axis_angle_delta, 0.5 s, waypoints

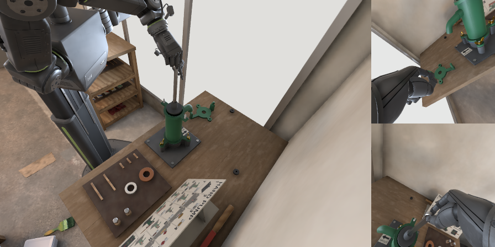R 478 -68 487, 11 13 -99, 74 -67 0, 0, tips 14 35 104, 15 43 105, 5 38 52, -9 36 47, -18 35 43. L 429 286 203, 0 0 -100, -91 42 0, 0, tips 28 -65 80, 24 -89 104, 5 -34 54, -8 -31 49, -19 -32 46. Base. Camera 562 -610 839, -3 64 -77, 99 14 7

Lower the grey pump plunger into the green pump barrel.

right position: 0.0 0.0 0.7; rotation: 0.70 -0.59 0.41 0.1; gripper: 0.0; thumb: 0.4 1.7 -0.7; index: 0.2 -1.6 -0.7; middle: 0.0 0.0 0.1; ring: 0.0 -0.1 0.0; little: 0.0 0.0 0.0
left position: 0.0 0.0 0.0; thumb: 0.0 0.0 0.0; index: 0.1 -0.3 -0.2; middle: 0.0 0.0 0.0; ring: 0.0 0.0 0.0; little: 0.1 0.0 0.1
base: 0.0 0.0 0.0
